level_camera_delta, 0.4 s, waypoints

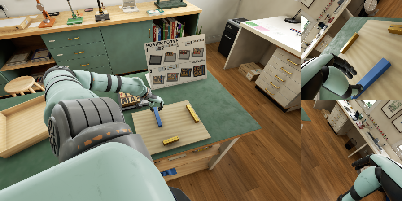R 462 414 -84, 0 100 0, 88 0 48, 81, tips 13 -10 103, 18 89 104, 3 90 105. L 9 606 494, -3 100 0, -98 -3 -22, 23, tips 13 -22 104, 18 -56 105, 4 -59 105. Base. Head 61 46. Camera 1475, -2 73 68, 100 3 0

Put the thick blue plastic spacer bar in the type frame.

R500500500500500500500 L511499486500501496504t500501500i500497501m500499500 B500500499
